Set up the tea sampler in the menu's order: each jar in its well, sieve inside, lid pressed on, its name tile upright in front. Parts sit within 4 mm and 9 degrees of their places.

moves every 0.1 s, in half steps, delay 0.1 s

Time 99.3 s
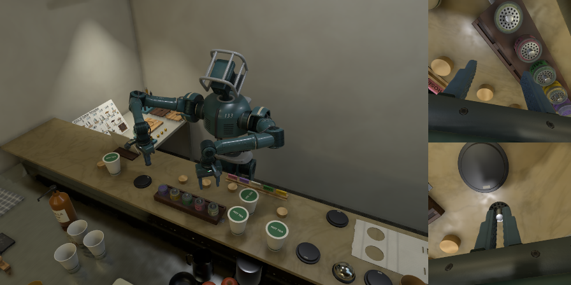C536 R408744542500600500432500574011e387685615 L491734487499600500402499478066e564681507

R553472412 L613502480e599512517
R553472412 L614504482e597518522
R553472410 L615502479e592522527
R553472410 L615502479e588526531
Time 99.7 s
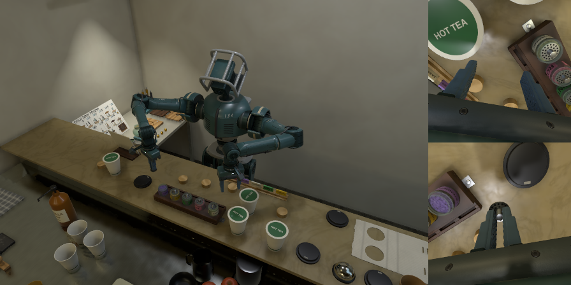C536 R419738524500600500432500574011e396681596 L515735483499600500402499478066e586683511

R553480414 L615502479e581526535
R544504428 L613502480e577526539
R531530446 L613502480e570528540
R514540470 L613504480e564530541
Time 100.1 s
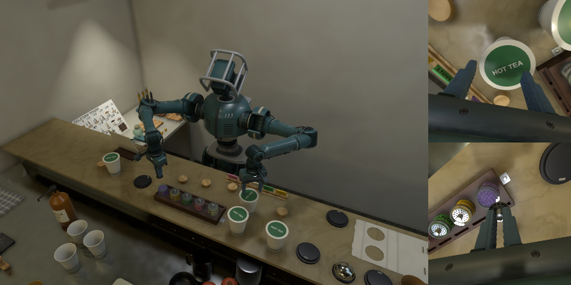C536 R430734507500600500432500573011e409681579 L539735479500600500402499478066e603689518

R503534489 L612508481500500500500e557532540
R498520501 L605526482e549534538
L595546483
L569568489
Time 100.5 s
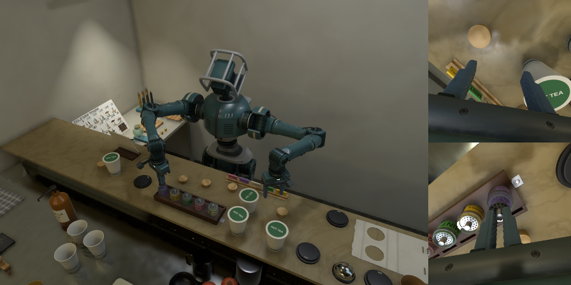C536 R432741503500600500432500573011e412684576 L562737474499600500402499478066e616695527

L541578492
L517566498
L506544499
R500500500 L500522500500500500500
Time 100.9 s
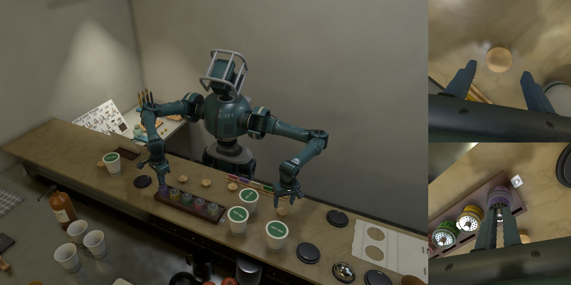C536 R432741503500600500432500573011e411684576 L573752473500600500402500478066e621701531

hold
hold
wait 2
R500510500
R500522500
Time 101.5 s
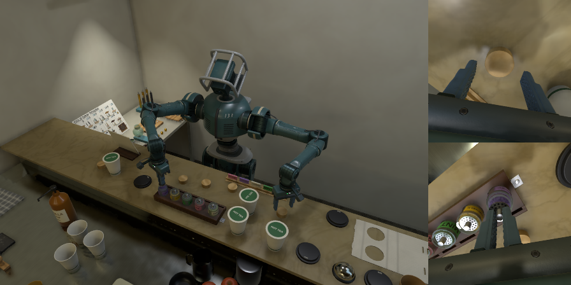C536 R432741503500600500432500573011e412684576 L573755473500600500402500478066e621702531

R499526498
R499524498
R500520500
R498516501
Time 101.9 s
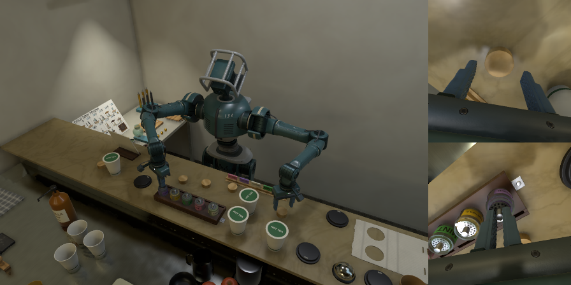C536 R432746503500600500432500573011e411686575 L573754473500600500402500478066e621702531

R498510501
R500504500
hold
hold
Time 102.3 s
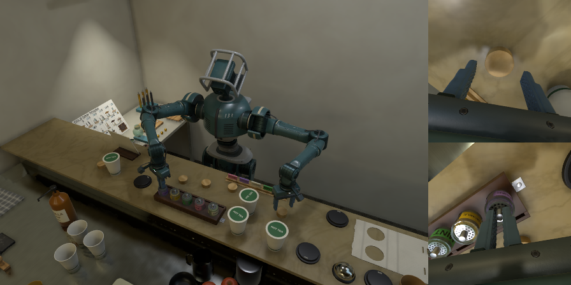C536 R432748503500600500432500573011e411687575 L573754473500600500402500478066e621702531

R500502500500500500510 L500514500
R500500500500500500508 L499528503
L499542503
R500496500 L501544502
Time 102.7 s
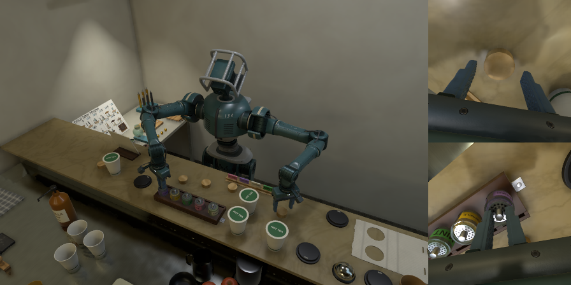C536 R432748503500600500432500573019e411687575 L573758473500600500402500478066e621702531

R500482500 L500538500
R500464500 L500526500500500500474
R500448500
R502442499
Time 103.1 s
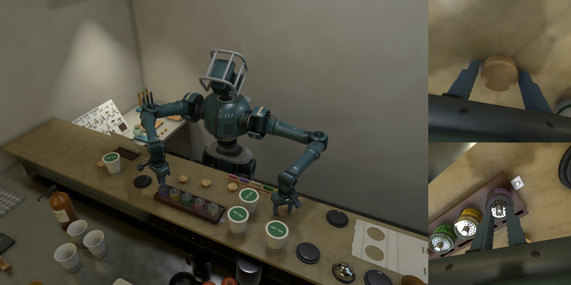C536 R432743503500600500432500574019e411686576 L573765473500600500402500478056e621704531

R502452499 L500500500
R500466500
hold
R500494500
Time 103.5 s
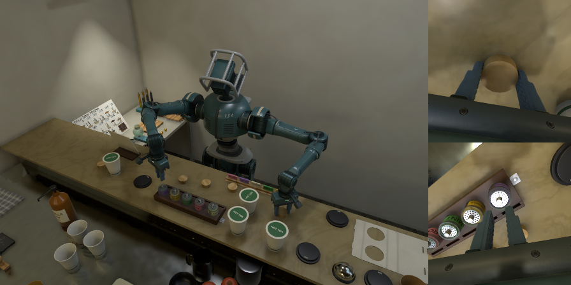C536 R432734503500600500432500573019e413682576 L573765473500600500402500478048e621704531

hold
hold
R481500512500504500540 L498478501500500500490
R457500526500510500540 L497452499
R431498545500518500540e455490548 L488422499500502500500
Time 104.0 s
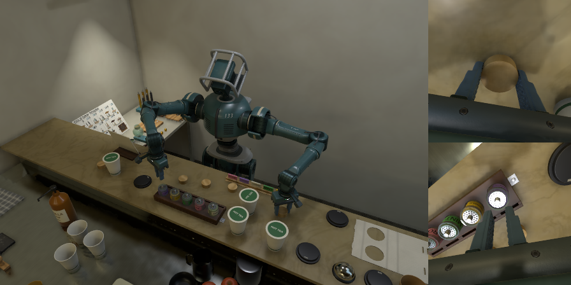C536 R430734504499600500434500575023e412682577 L573763473500600500402500478048e621704531

R416498555500522500539 L479406499499504498500
R407498559500524500500 L463402499497504499500e479466481
R405498560502524499500 L447408498496506500500
R406498562502524499500 L429420498495508498500
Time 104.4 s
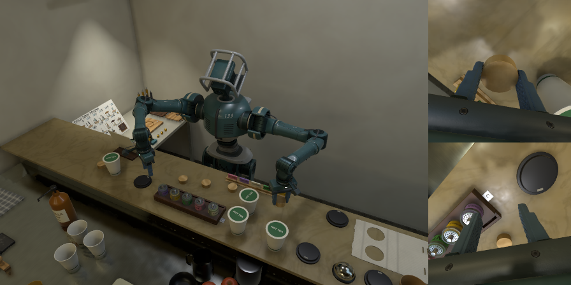C536 R412733515500600500446500584059e401680588 L567744473500600498402500480048e619700529

R408496561500522500500 L416438498495510498500
R406496562500522500500 L404458498493512499500
R405498560500524500500e471502558 L395474498491514500500
R407498559500524500500 L391486498491514500500
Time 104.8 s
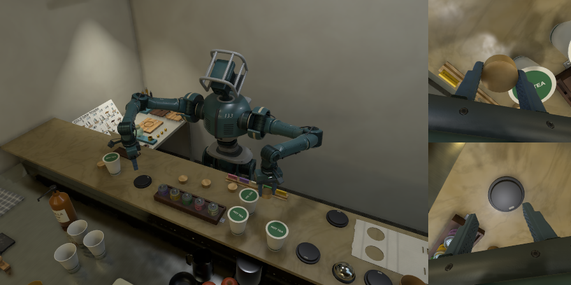C536 R392733528500600500461500592067e393682602 L549732472501600494401500488048e609691522

R407498559500524500500 L391494498491514500500
R406498562502524499500 L391500498491514500500e427472468
R405498560503524501500 L391502498491514500500e422472471
R407496559501524502500 L391500498489514501500
